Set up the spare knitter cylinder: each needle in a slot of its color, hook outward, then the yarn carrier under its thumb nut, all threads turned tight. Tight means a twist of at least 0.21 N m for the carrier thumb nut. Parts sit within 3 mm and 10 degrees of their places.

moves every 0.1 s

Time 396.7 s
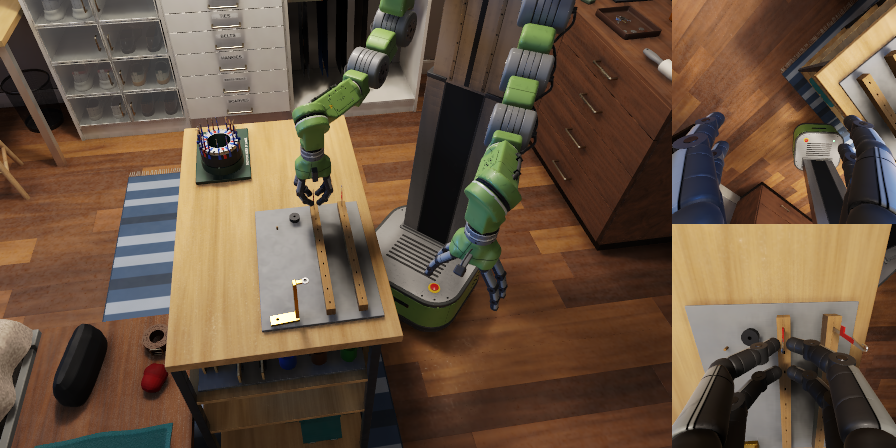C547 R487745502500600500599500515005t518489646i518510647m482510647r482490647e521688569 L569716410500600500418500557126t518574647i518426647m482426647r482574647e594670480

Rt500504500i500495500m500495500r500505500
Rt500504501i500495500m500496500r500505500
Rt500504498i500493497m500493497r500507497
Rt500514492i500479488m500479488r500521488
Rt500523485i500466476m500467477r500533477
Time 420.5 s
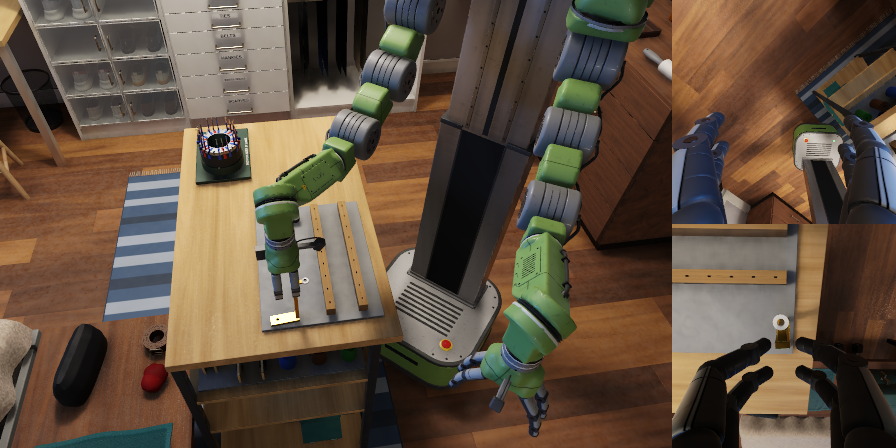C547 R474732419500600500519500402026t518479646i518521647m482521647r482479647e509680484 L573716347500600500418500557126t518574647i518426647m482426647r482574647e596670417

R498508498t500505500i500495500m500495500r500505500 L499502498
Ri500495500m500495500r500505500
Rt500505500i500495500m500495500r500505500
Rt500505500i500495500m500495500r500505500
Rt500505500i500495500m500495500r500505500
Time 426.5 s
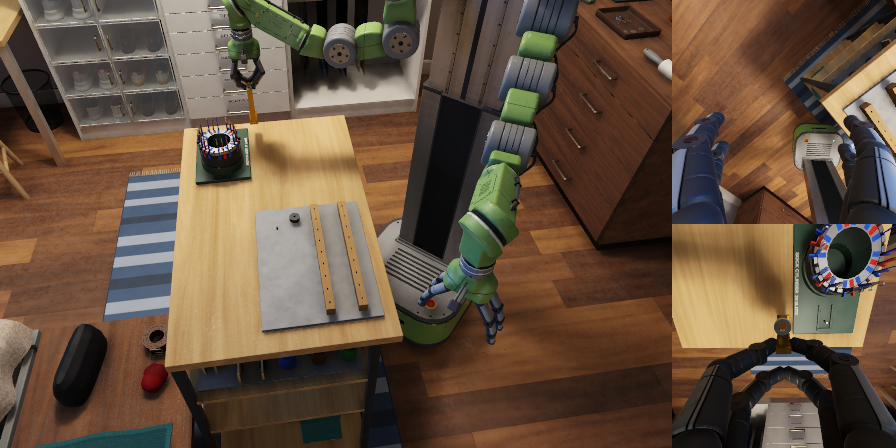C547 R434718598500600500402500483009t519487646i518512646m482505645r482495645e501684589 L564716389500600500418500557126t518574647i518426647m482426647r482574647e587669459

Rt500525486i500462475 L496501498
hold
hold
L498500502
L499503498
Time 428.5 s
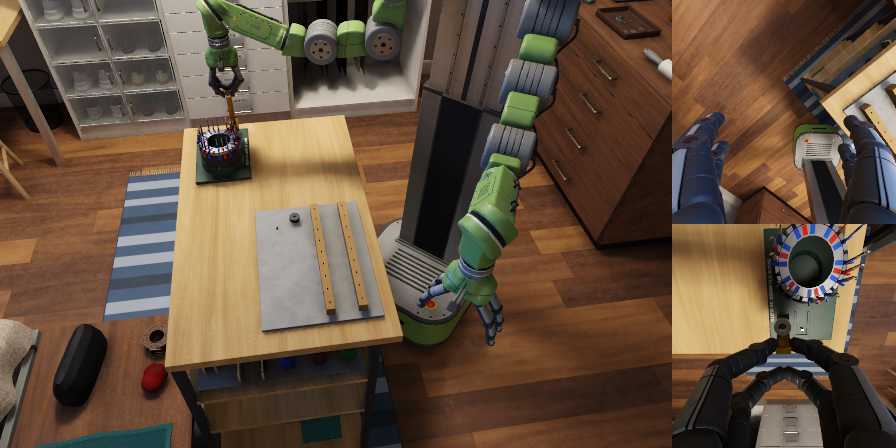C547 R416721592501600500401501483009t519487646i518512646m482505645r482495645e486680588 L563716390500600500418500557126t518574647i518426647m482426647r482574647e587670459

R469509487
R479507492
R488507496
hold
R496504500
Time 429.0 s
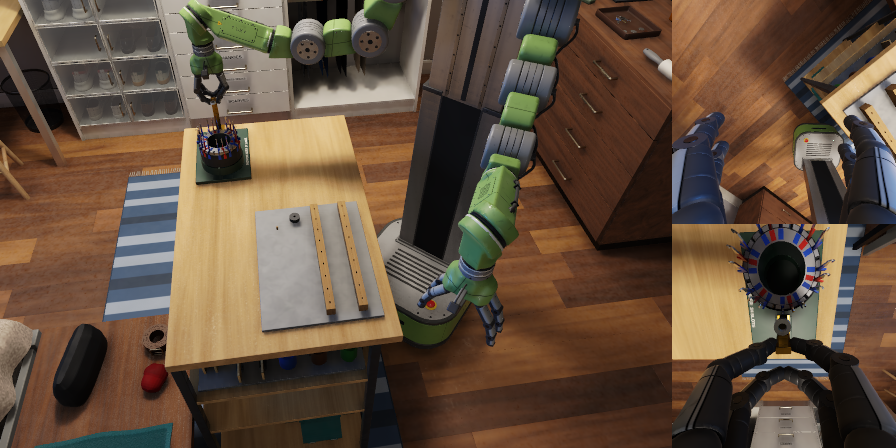C547 R407724588500600500401500483009t519487646i518512646m482505645r482495645e479679586 L564716390500600500418500557126t518574647i518426647m482426647r482574647e587670459

hold
hold
hold
hold
hold
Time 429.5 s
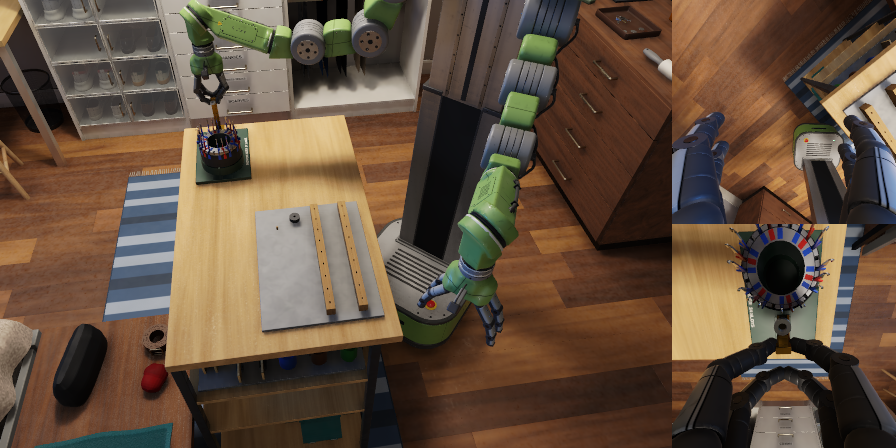C547 R407724589500600500401500483009t519487646i518512646m482505645r482495645e479679587 L563716390500600500418500557126t518574647i518426647m482426647r482574647e587670459

hold
hold
R497504499
R498505498501500500500
R499506496
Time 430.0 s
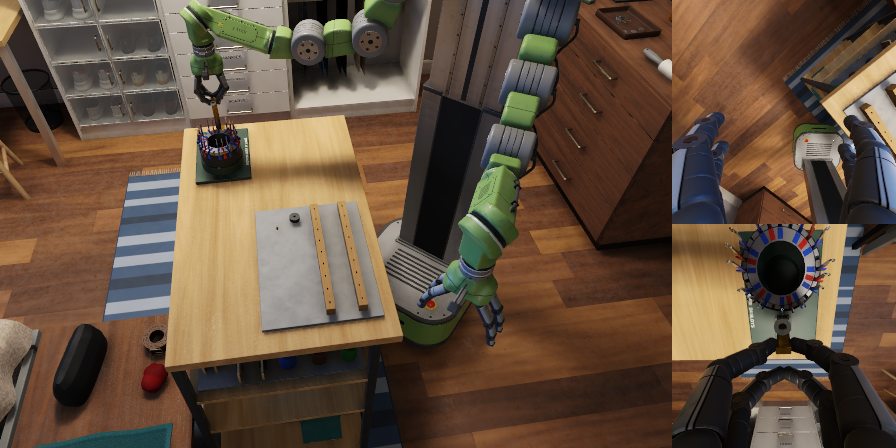C547 R407724588500600501401500483009t519487646i518512646m482505645r482495645e479680586 L563716390500600500418500557126t518574647i518426647m482426647r482574647e587670459

R499506496501500501500
R498507498
R498508499
R497509500
R497509500
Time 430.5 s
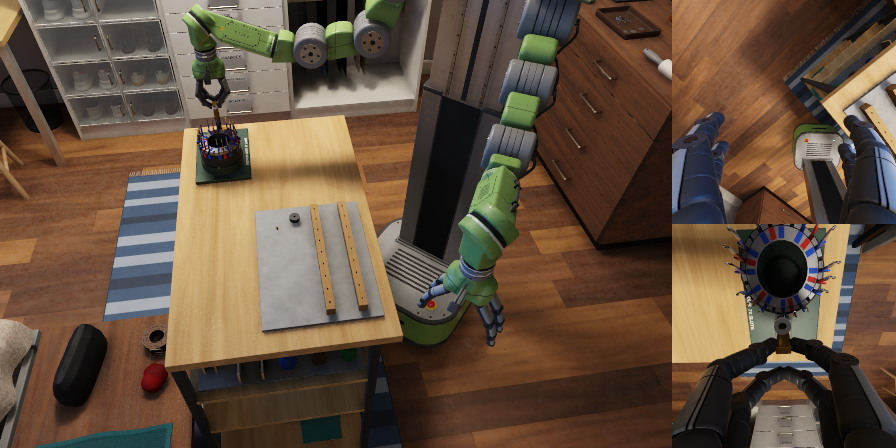C547 R408727587499600501401499483009t519487646i518512646m482505645r482495645e480682586 L564716390500600500418500557126t518574647i518426647m482426647r482574647e587670459

R497508500
R497508499
R497508499t500525487i501461474
R497508499
R497508499
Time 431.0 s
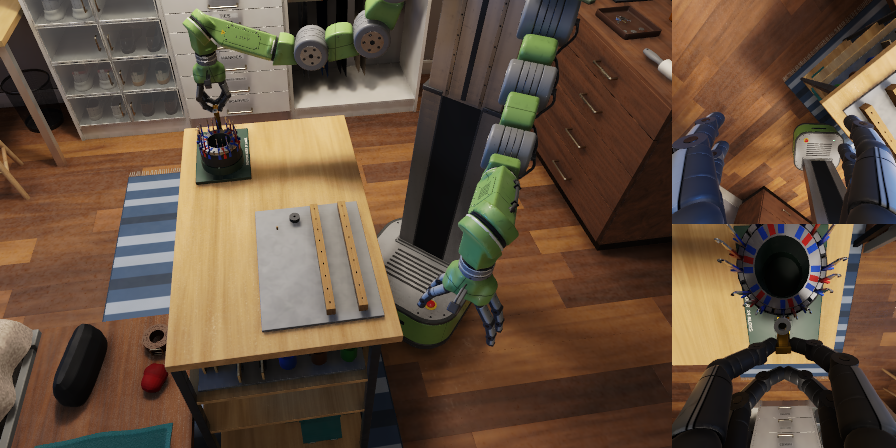C547 R408730587499600501401499483009t519487646i518512646m482505645r482495645e481683586 L563716390500600500418500557126t518574647i518426647m482426647r482574647e587670459

R497508498
R498507497
R498506498
R497505499
hold
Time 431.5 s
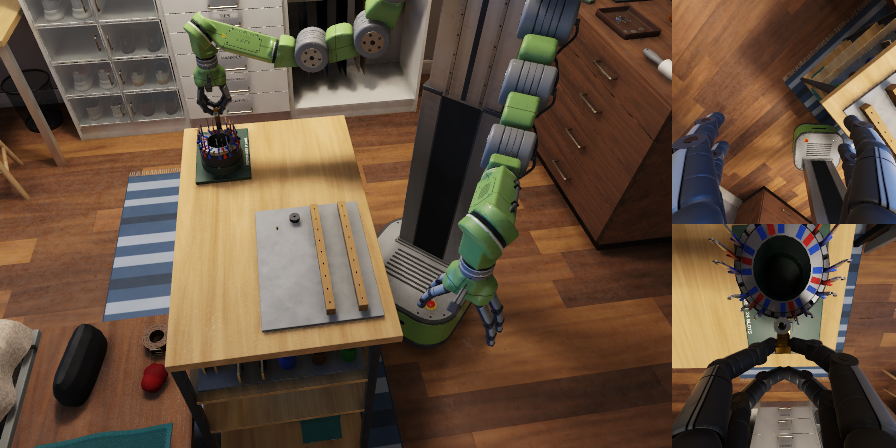C547 R408732586499600501401499483009t519487646i518512646m482505645r482495645e481684585 L564716390500600500418500557126t518574647i518426647m482426647r482574647e587670459

hold
hold
R497505500t500513494i501479490m500481490r500519490
Rt500499500i500499500m500499500r500501500
Ri500501500m500501500r500499500
Rt500499500i500501500m500501500r500499500
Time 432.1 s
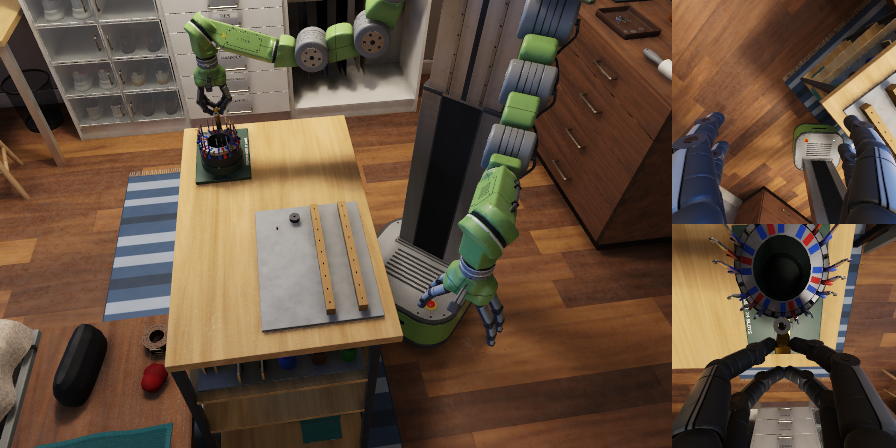C547 R408732587499600501401499483014t519485646i518514646m482507646r482493646e481684585 L564716390500600500418500557126t518574647i518426647m482426647r482574647e587670459

Rt500499500i500501500m500501499r500499499
Rt500498499i500502499m500502499r500498499
Rt500492500i500508500m500512500r500489500
Rt500493500i500508500m500512501r500488501
Rt500497500i500505500m500510501
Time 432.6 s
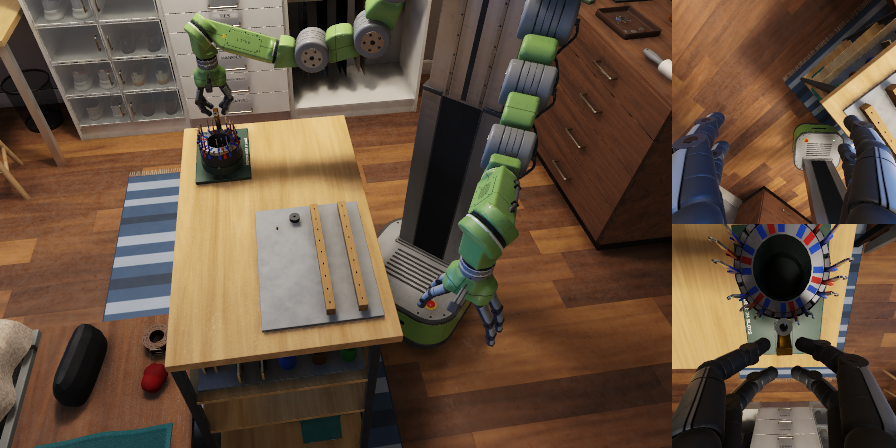C547 R408733586499600501401499483027t519478646i518520646m482515646r482485646e481684585 L563716390500600500418500557126t518574647i518426647m482426647r482574647e587670459

Rt500501500i500501500m500505501r500495501
R497502499
R497499499r500498500
R496493500m500501500r500499500
R496486500
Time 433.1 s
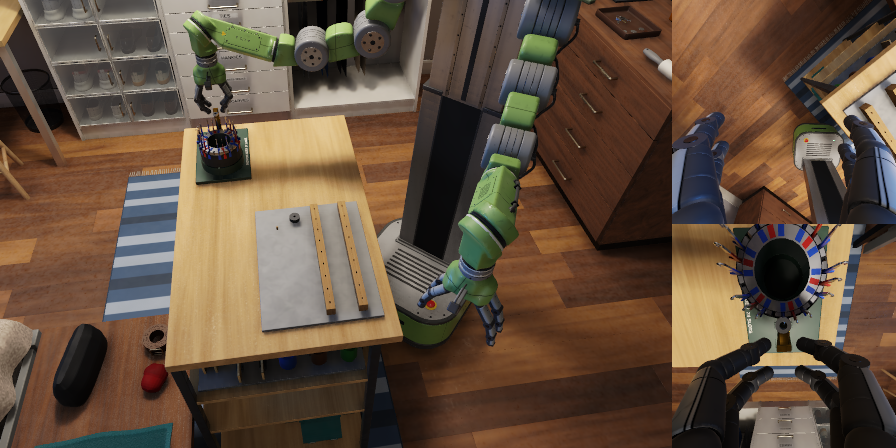C547 R408730586499600501401499483027t519479646i518522646m482520647r482479646e481684585 L563716390500600500418500557126t518574647i518426647m482426647r482574647e587670459

R499483497t500494500i500506500m500507500r500493500
R503485492t500492500i500507500m500508500r500492500
R512489481501495499500m500507500r500493500
R522492466502486500500
R527495457503476500500
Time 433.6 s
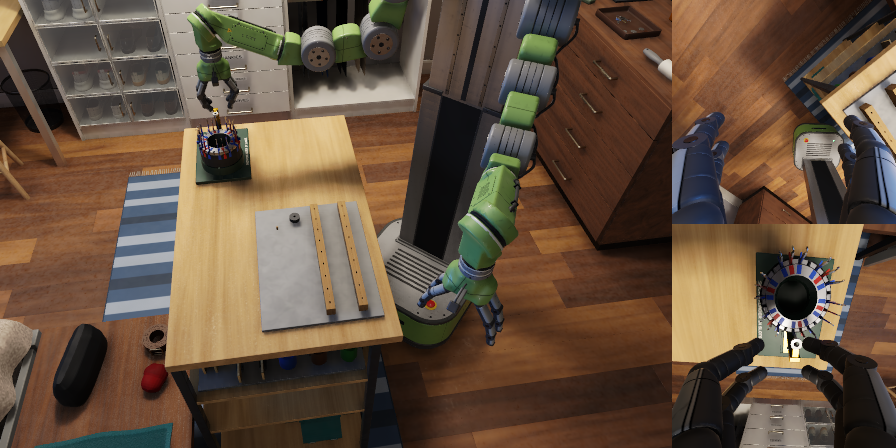C547 R415722576498600503405499470041t519471646i518528646m482528647r482472646e485682582 L563716390500600500418500557126t518574647i518426647m482426647r482574647e587670459

R527498456504469501500e538498485 Le507504499
R525502457504465501500
R524507459503463501500
R523511460503463502500
R523515460502463503500
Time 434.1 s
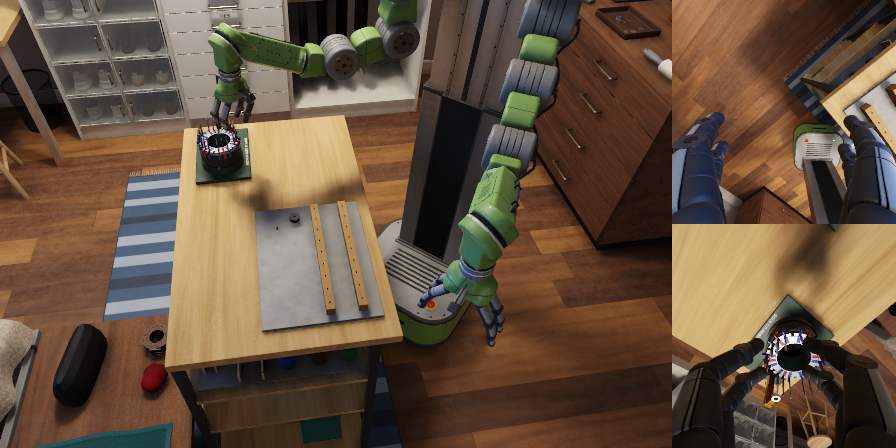C547 R429723554490599506442500418042t519471646i518528646m482529647r482471646e499683574 L564716390500600500418500557126t518574647i518426647m482426647r482574647e587670459

R524518460502464503500
R525520461502464503500
R525521461501464504500
R525522461500463504500
R525523463499464504500
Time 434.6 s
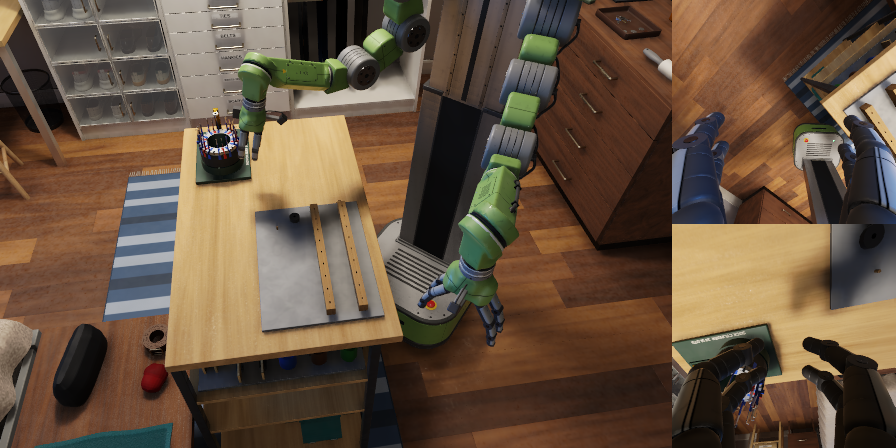C547 R442732533481598499505501400042t519471646i518529646m482529647r482471646e513690573 L564716390500600500418500557126t518574647i518426647m482426647r482574647e587670459

R526525463499464504500
R527525463498464504500
R527524464497463503500
R529525463497464503500
R531527460497465503500
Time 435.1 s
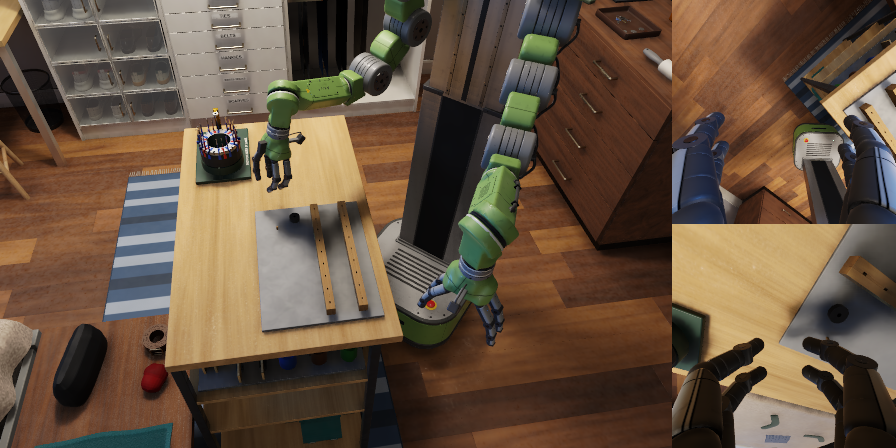C547 R457744513479596483566501425042t519471646i518529646m482529647r482471646e522697575 L564716390500600500418500557126t518574647i518426647m482426647r482574647e587670459

R531527460497471502500
R528527464498482501500
R522522471498492500500
R514515480
R507509489
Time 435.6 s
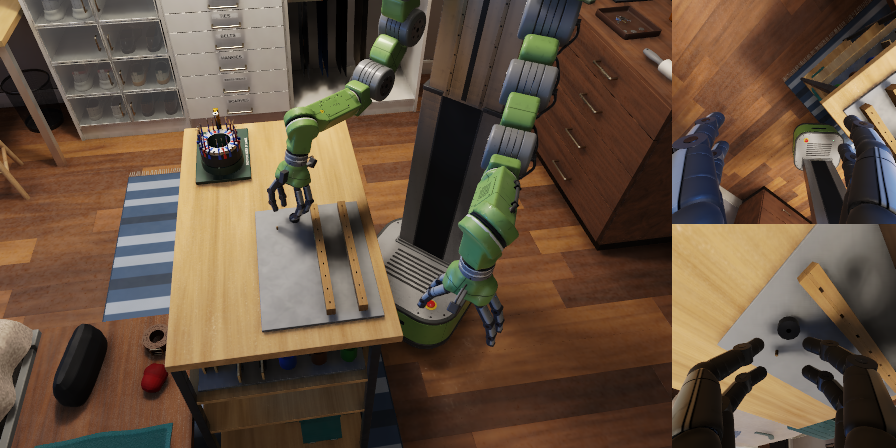C547 R470754497483596476581500442042t519471646i518529646m482529647r482471646e524700573 L563716390500600500418500557126t518574647i518426647m482426647r482574647e587670459

Re505494503
hold
hold
R498503499
R498503499500507500500
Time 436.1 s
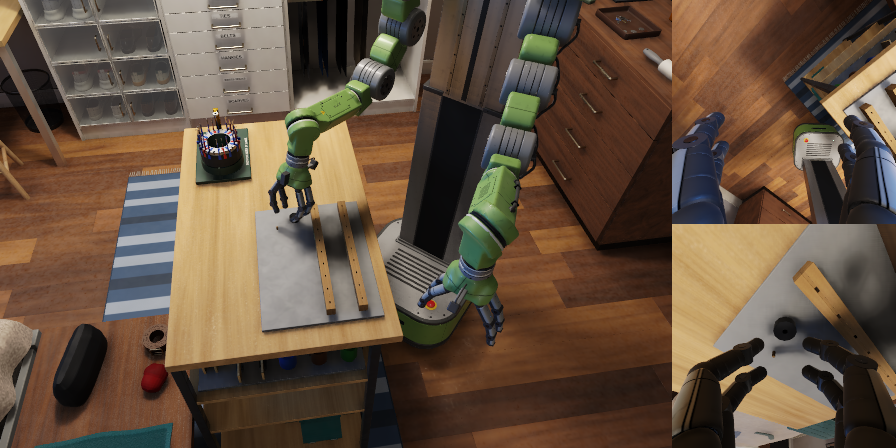C547 R470755497482595476581500441042t519471646i518529646m482529647r482471646e524699573 L564716390500600500418500557126t518574647i518426647m482426647r482574647e587670459

R498503501500521499500
R498502502500524499500
R498502501500513500500
hold
hold
hold
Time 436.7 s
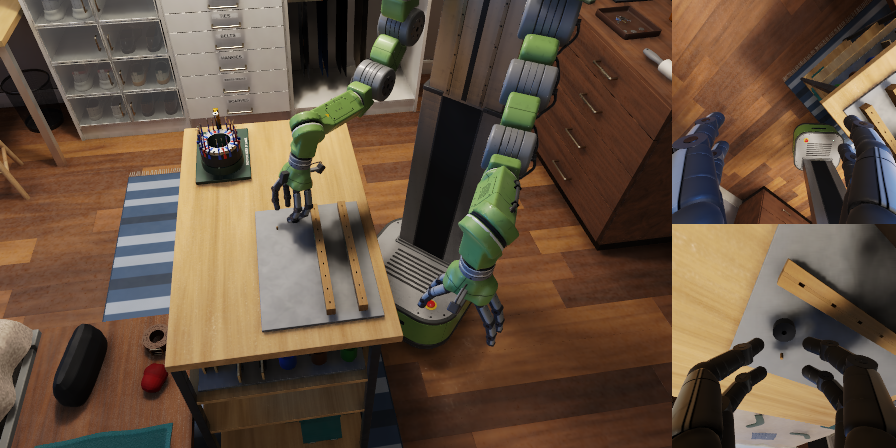C547 R470755498477595481564500423042t519471646i518529646m482529647r482471646e525700572 L564716390500600500418500557126t518574647i518426647m482426647r482574647e587670459

R499512499
R499521499501501500500
R499521499
R499516499t500502500i500498500m500497500r500502500
R499510499t500508500i500493500m500491500r500508500
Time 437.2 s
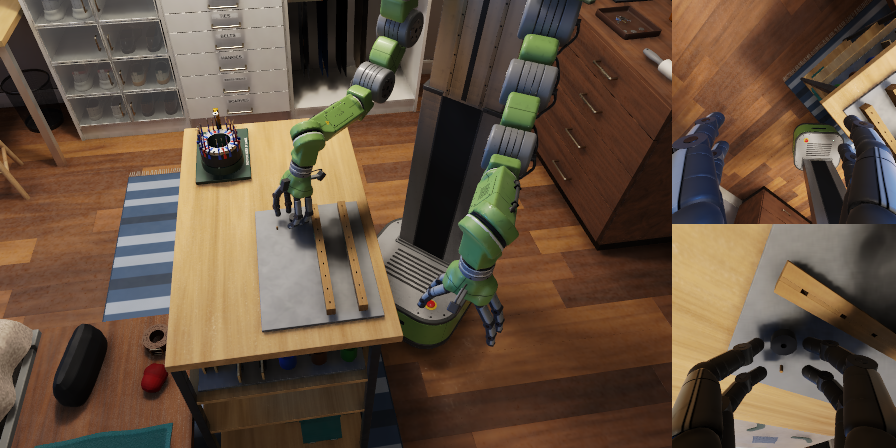C547 R470762498477596482564501423041t519471646i518528646m482528647r482471646e524702572 L563716390500600500418500557126t518574647i518426647m482426647r482574647e587670459

Rt500511500i500489500m500488500r500512500
Rt500511500i500489500m500488500r500512500
Rt500509500i500490500m500494500r500510500
Rt500498500i500501500m500494500r500505500
Rt500506498i500491497m500493498r500506498
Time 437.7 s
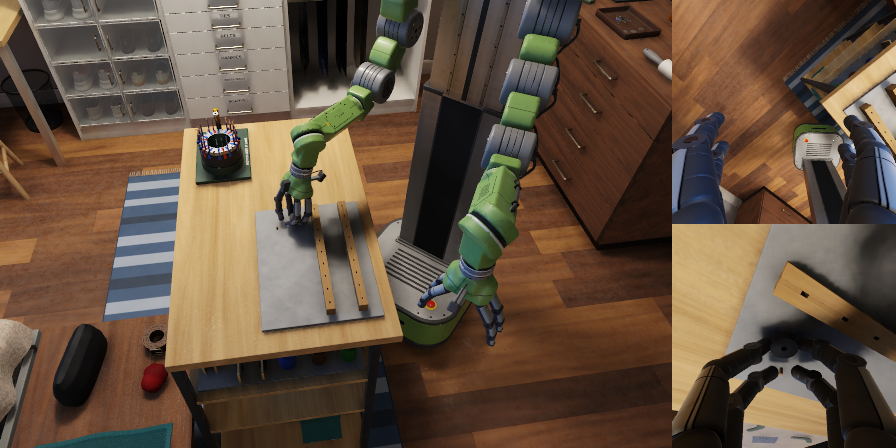C547 R470762498477596482564500423025t519480648i518521648m482515647r482486647e524702572 L564716390500600500418500557126t518574647i518426647m482426647r482574647e587670459

Rt500517492i500475489m500479489r500519490
Rt500528487i500463481m500468480r500531481
Rt500529485i500460478m500471481r500528481
Rm500474483r500526483
Ri500460478r500526484
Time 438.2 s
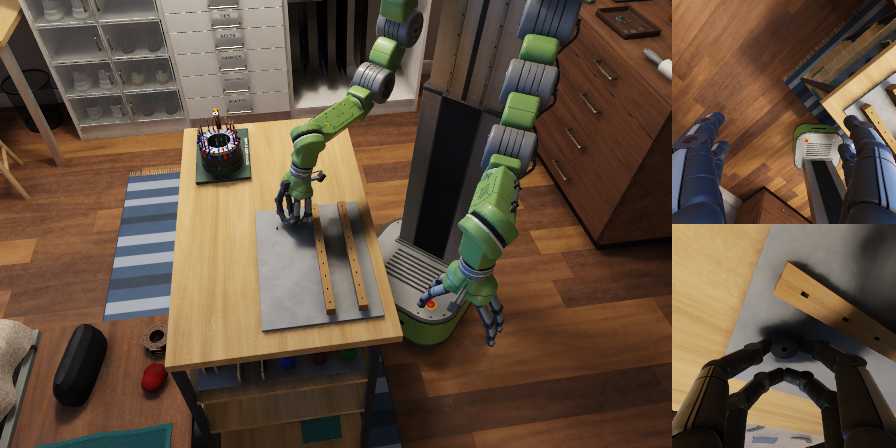C547 R470762498477596482564500423022t519482646i518520646m482504642r482494642e525702572 L563716390500600500418500557126t518574647i518426647m482426647r482574647e587670459

R499501500
R498493500
R497485501501500499500
R493479512506499495500
R489479527510498491500
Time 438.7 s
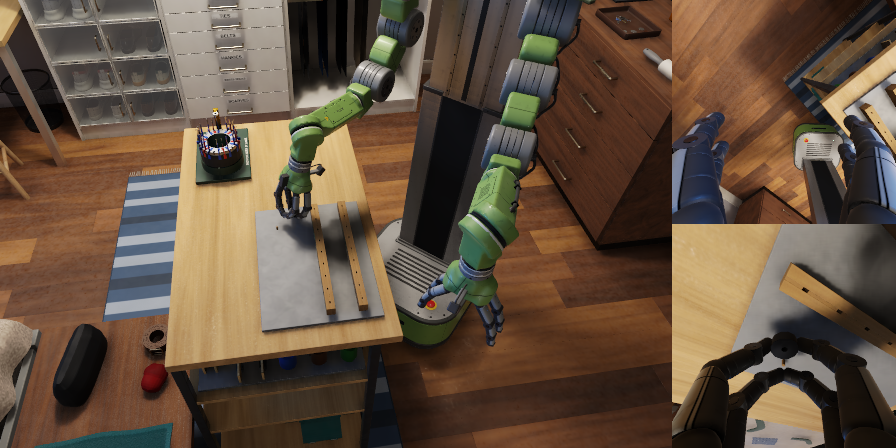C547 R469756500480597484564501423021t519483646i518520646m482504642r482495642e524700571 L564716390500600500418500557126t518574647i518426647m482426647r482574647e587670459

R484484544508495490500
R482491557505491491500
R481497564501487492500
R481500566499485493500
R481502566497484494500
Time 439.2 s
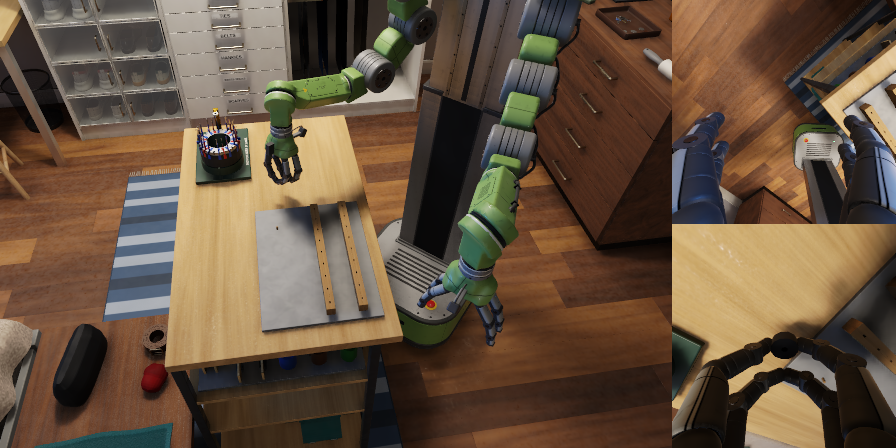C547 R462750529497599487576494436021t519483646i518520646m482504642r482495642e525696579 L563716390500600500418500557126t518574647i518426647m482426647r482574647e587670459

R481503565495484496500
R481503565494483498500
R482503566494483500500
R482502567494483502500
R482502567494483504500
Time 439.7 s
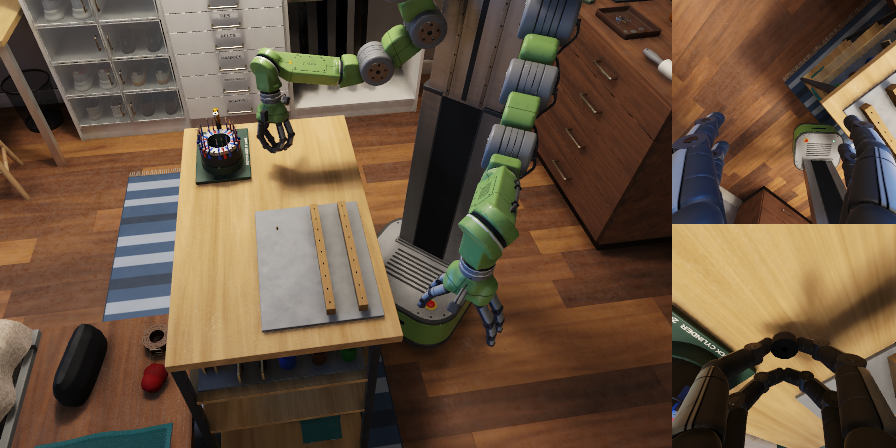C547 R455750563504597476592487462021t519483646i518520646m482504642r482495642e525693584 L564716390500600500418500557126t518574647i518426647m482426647r482574647e587670459

R482502566495483506500
R481502565496483508500
R473503561499483509500
R462504554500483508500
R449504539501482505500
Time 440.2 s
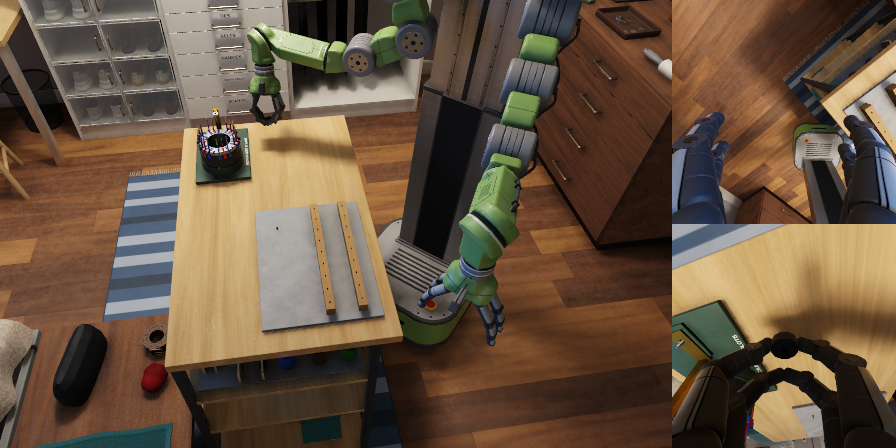C547 R444749595500595469600498493021t519483646i518520646m482504642r482495642e513690592 L564716390500600500418500557126t518574647i518426647m482426647r482574647e587670459

R438504524501483503500
R432505505501486501500
R434507490501489501500e447476505
R446509477501493501500
R459510471501497501500
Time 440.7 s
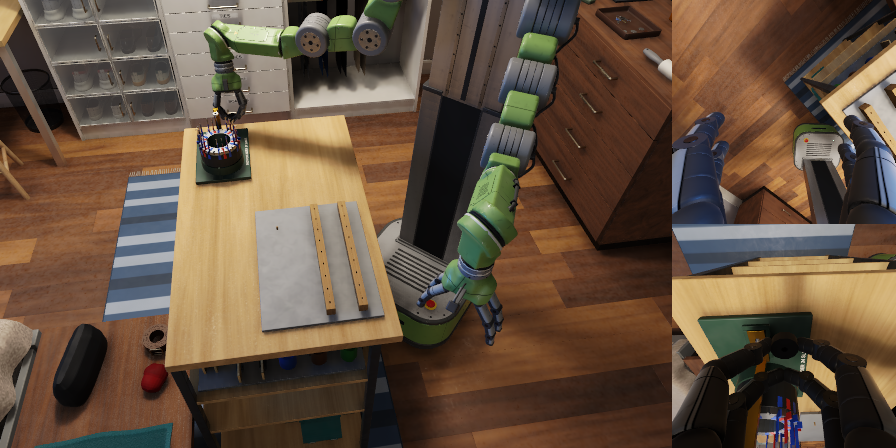C547 R414751597506595470599499516021t519483646i518520646m482504642r482495642e481679598 L563716390500600500418500557126t518574647i518426647m482426647r482574647e587670459

R474510475501499501500
R484507483
R491506492
hold
R495504500500500501500
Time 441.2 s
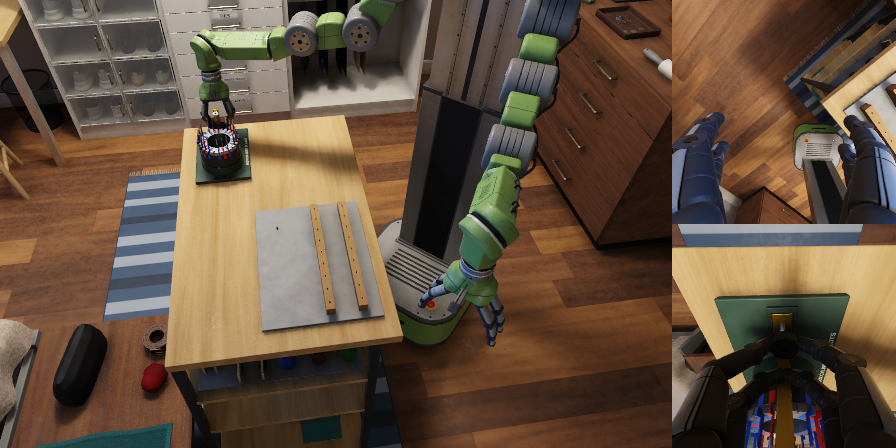C547 R407753590505596471599500517021t519483646i518520646m482504642r482495642e474678595 L564716390500600500418500557126t518574647i518426647m482426647r482574647e587670459

hold
hold
hold
hold
R497504500
hold
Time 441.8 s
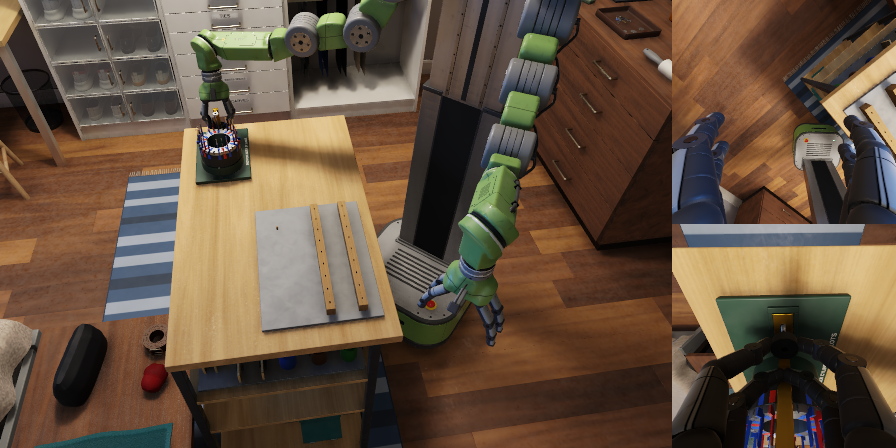C547 R407753590505596471599500517021t519483646i518520646m482504642r482495642e475678595 L564716390500600500418500557126t518574647i518426647m482426647r482574647e587670459

hold
hold
R496505500
R496507500
R495508501
R495509501
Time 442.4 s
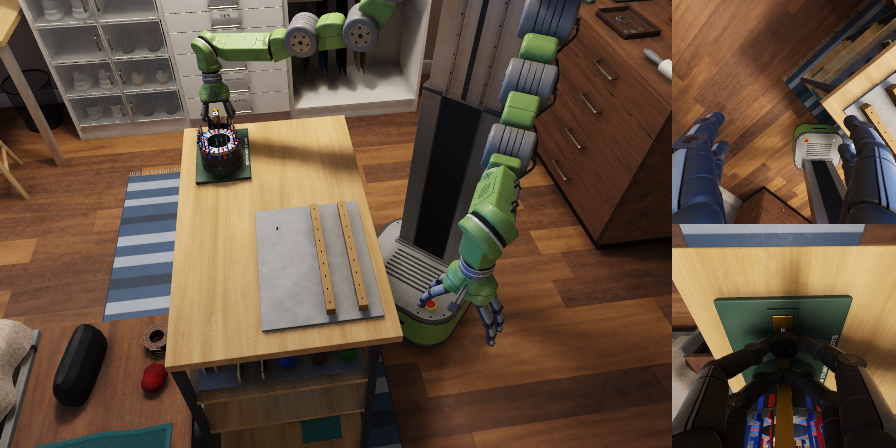C547 R407754590505596471599500517021t519483646i518520646m482504642r482495642e475679595 L564716390500600500418500557126t518574647i518426647m482426647r482574647e587670459

R495510501
R495510501
R496510500
R496509500
R496509500
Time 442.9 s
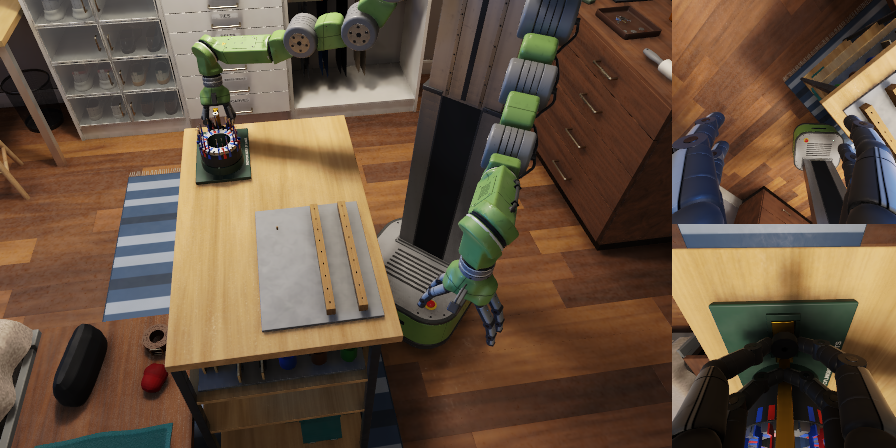C547 R407757590505596471599500517021t519483646i518520646m482504642r482495642e474679595 L564716390500600500418500557126t518574647i518426647m482426647r482574647e587670459

R496508500
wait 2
Rt500519492i500472487m500482490r500518490
Rt500505498i500493498m500496498r500505498
Rt500499500i500501500m500501500r500499500
Rt500499500i500501500m500501500r500499500
Rt500499500i500502500m500501500r500498500
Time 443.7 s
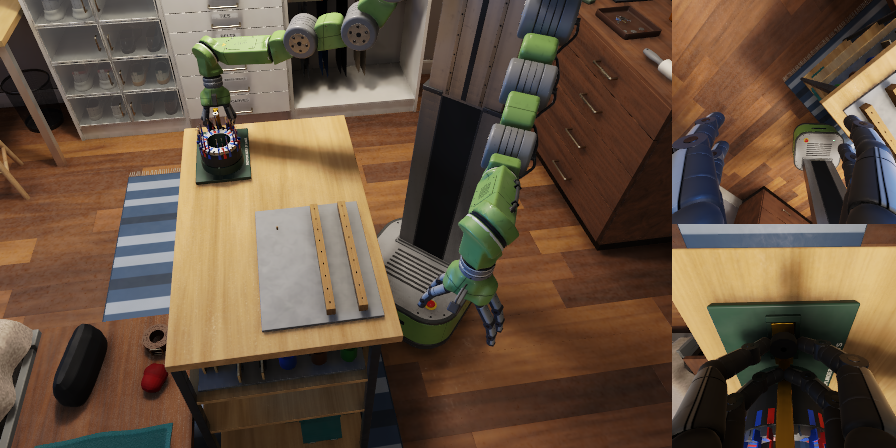C547 R407758590505596471599500517027t519479646i518522647m482507643r482492643e474679595 L564716390500600500418500557126t518574647i518426647m482426647r482574647e587670459

Rt500499500i500502500m500501500r500498500
Rt500494500i500506500m500511501r500489501
Rt500491500i500506500m500516503r500485503
Rt500494500i500503500m500516503r500486503
Rt500499500i500501500m500511502r500490502
R495503503502500500500m500506501
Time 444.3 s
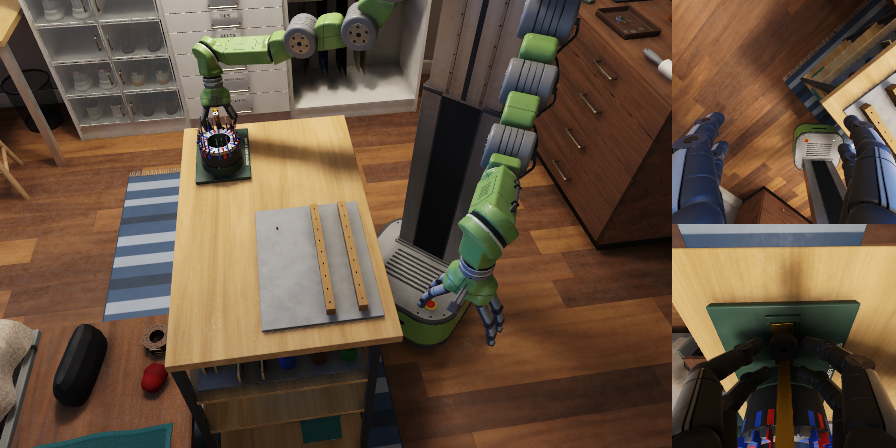C547 R407758590505596471599500517040t519472647i518527647m482523646r482476646e474680595 L564716390500600500418500557126t518574647i518426647m482426647r482574647e587670459

R493504510507500501500
R492505517511500502500
R493505520513500502500
R493506520513500502500t500504500i500496500m500497501r500503501
R493506520514500502500t500505500i500495500m500496501r500504501
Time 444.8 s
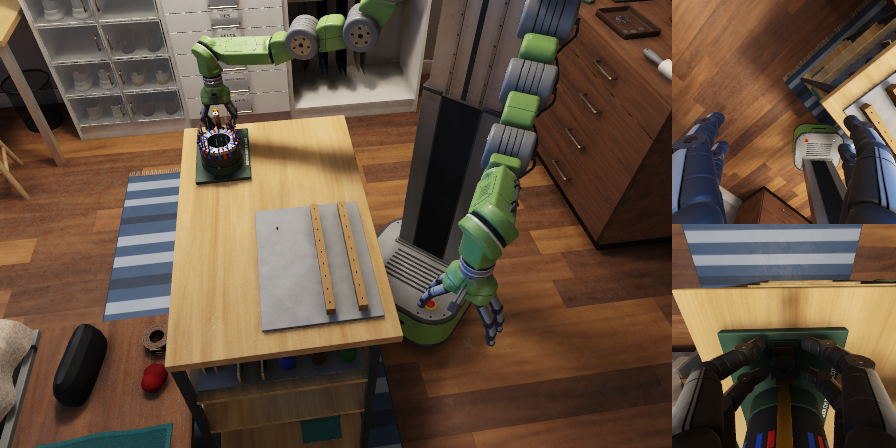C547 R406759599502599489599500517037t519474647i518526647m482526646r482474646e475680594 L564716390500600500418500557126t518574647i518426647m482426647r482574647e587670459

R491505517512500502500t500505500i500495500m500496500r500504500
R487505508507500501500t500505499i500493498m500493498r500507498
R484505497t500501500i500499500m500499500r500501500
R490504486
R497504479i500501501m500501501r500499501
